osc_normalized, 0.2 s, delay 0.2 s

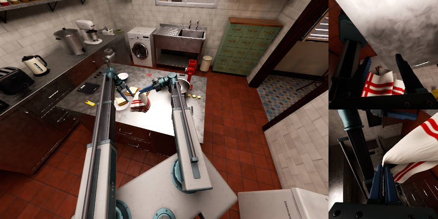R 597 -177 384, 18 96 -21, -33 -15 -93, 2. L 736 -109 230, -44 -27 -86, 48 -88 3, 56. Camera 29 -38 891, 54 -31 -78, -49 -87 0

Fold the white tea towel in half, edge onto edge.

[-0.052, -0.001, -0.012, -0.010, 0.022, 0.057, 0.89, -0.075, -0.063, -0.011, 0.028, -0.027, -0.163, -0.41]
